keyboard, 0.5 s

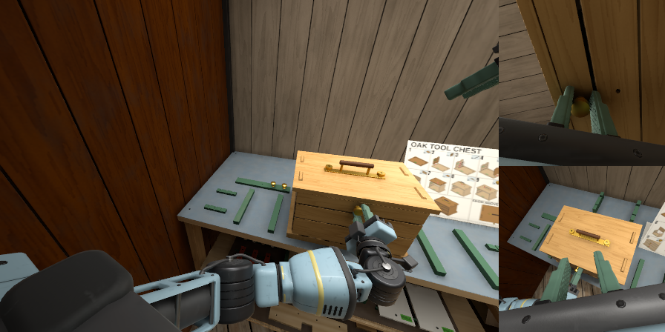R 401 67 387, -21 72 66, 95 0 30, 34. L 328 411 424, 28 2 96, -42 90 10, 24. Base. Head 30 31. Camera 599, 0 51 86, 100 0 0

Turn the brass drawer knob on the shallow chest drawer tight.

L> d1 f8 s2 i12 q1 j42 x23
